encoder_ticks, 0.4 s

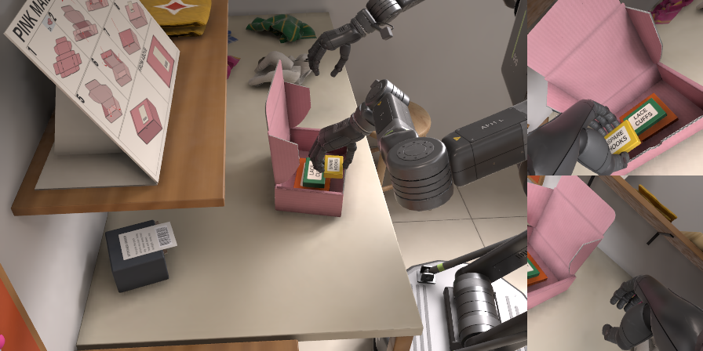R joints 56 70 -69 118 40 -42 45, 483 -259 972, 25 8 -97, 92 30 26, 34, tips 15 22 124, 21 71 125, 4 72 125, -12 73 122, -27 74 109. L joints 76 29 -99 113 35 -79 91, 443 51 906, 0 1 -100, -100 3 0, 40, tips 15 -18 124, 21 -73 126, 4 -72 125, -12 -72 122, -27 -69 109. Torso joints 352. Base. Camera 441 1062 1750, 13 -74 -66, -99 -15 -2
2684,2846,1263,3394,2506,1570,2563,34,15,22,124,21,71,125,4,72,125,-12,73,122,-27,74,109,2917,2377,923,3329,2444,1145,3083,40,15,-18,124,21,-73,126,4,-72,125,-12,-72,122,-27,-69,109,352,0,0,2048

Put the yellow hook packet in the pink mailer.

2685,2846,1264,3396,2506,1568,2563,34,15,22,125,21,71,125,4,72,125,-12,72,122,-27,74,109,2899,2257,930,3149,2451,1196,3052,26,14,-29,122,21,-67,124,4,-68,124,-12,-70,121,-27,-70,109,352,0,0,2048
